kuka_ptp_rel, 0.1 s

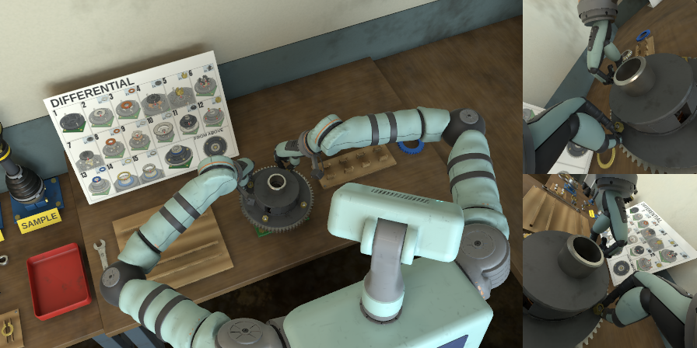R joints 90 53 -70 110 85 -68 56, 531 -28 95, 0 0 -100, 71 70 0, 0, tips 9 33 103, 14 47 105, 5 37 63. L joints 70 53 -46 113 89 -83 48, 526 83 93, 0 0 -100, -70 71 0, 0, tips 13 -31 104, 14 -46 105, 5 -36 63. Torso joints 165. Base. Camera -86 269 1180, 49 -18 -85, -37 -93 -1

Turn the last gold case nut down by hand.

R: PTP_REL {A1 -0.40, A2 1.23, A3 0.13, A4 1.48, A5 -0.11, A6 0.07, A7 0.29}
R: SET_thumb({thumb_x 1.3, thumb_y -0.2, thumb_z -0.6})
L: PTP_REL {A1 0.73, A2 -1.21, A3 -0.37, A4 -1.61, A5 -0.20, A6 -0.03, A7 -0.36}
L: GRIP(0.4)
